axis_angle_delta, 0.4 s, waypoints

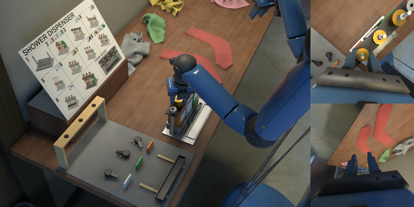R 347 -436 1121, 33 -27 -90, 64 77 0, 32. L 487 18 960, 15 -23 -96, -82 -57 0, 36. Base. Camera 137 928 1910, 31 -63 -71, -89 -45 1

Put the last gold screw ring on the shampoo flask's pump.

right position: 0.0 0.0 0.0
left position: 0.0 0.0 0.0; gripper: 5.1
base: 0.0 0.0 0.0
